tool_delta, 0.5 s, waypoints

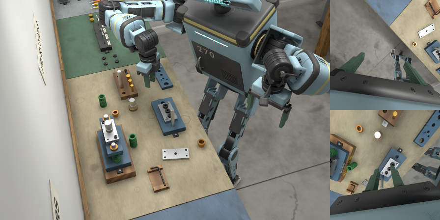R -101 985 1120, 0 100 -1, 46 1 89, 31. L 296 856 796, 0 100 0, -74 0 68, 110. Base. Camera 2060, -3 72 70, 100 4 0

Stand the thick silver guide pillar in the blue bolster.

R695569517499501500500 L500500500500500500500 B500500500
